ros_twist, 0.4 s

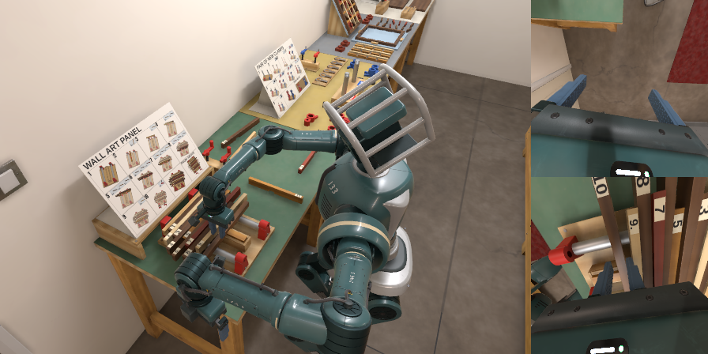R 468 107 113, 0 0 -100, 97 -25 0, 24. L 370 448 230, 0 -1 -100, -90 43 0, 110. Base. Camera 143 794 1059, 17 -71 -68, -97 -24 1

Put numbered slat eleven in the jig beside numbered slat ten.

right_twist: {linear: {x: -0.056, y: -0.121, z: 0.049}, angular: {x: 0.00, y: 0.00, z: 0.57}}
right_gripper: {position: 0.036}
left_twist: {linear: {x: 0.000, y: 0.000, z: 0.000}, angular: {x: 0.00, y: 0.00, z: 0.00}}
left_gripper: {position: 0.110}
cmd_vel: {linear: {x: 0.000, y: 0.000}, angular: {z: 0.000}}
